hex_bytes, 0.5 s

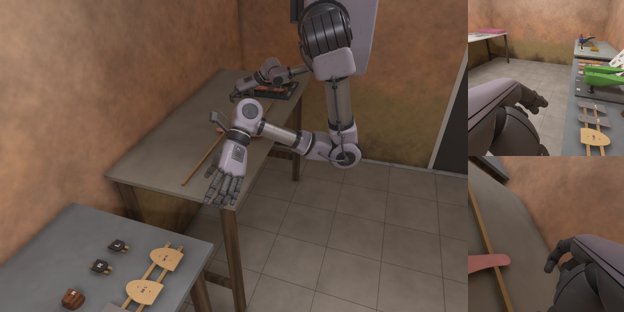R -36 714 1417, -33 93 19, -93 -29 -21, 33, tips 15 14 111, 24 79 112, 5 44 74, -11 40 66, -27 38 59. L -117 575 663, -60 79 -12, -13 5 99, 96, tips 15 12 123, 26 -105 124, 5 -106 125, -16 -106 122, -40 -102 103. Base. Camera 1628, -5 58 81, 100 9 0

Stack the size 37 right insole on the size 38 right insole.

A1281B8B6895A32451A8C800800800800800800800800800800800800800800800800800800800800800000800800800800800800800800800800800800800800800800800800
